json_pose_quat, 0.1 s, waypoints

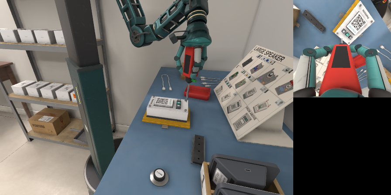R 145 -426 1063, 1 -1 -100, 62 78 0, 38, tips 0 -31 151, 24 14 151, -19 11 151. Base. Camera -290 -746 1239, 52 71 -48, 81 -59 0
{"arm": {"position": [0.145, -0.426, 1.063], "rotation": [0.005, 0.329, 0.944, -0.003], "gripper": 0.038, "thumb": [0.000, -0.031, 0.151], "index": [0.024, 0.014, 0.151], "middle": [-0.019, 0.011, 0.151]}, "base": [0.000, 0.000, 0.000]}

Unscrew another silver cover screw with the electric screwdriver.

{"arm": {"position": [0.175, -0.399, 1.060], "rotation": [0.005, 0.267, 0.964, -0.002], "gripper": 0.023, "thumb": [0.000, 0.000, 0.136], "index": [-0.014, -0.008, 0.124], "middle": [0.017, -0.010, 0.122]}}
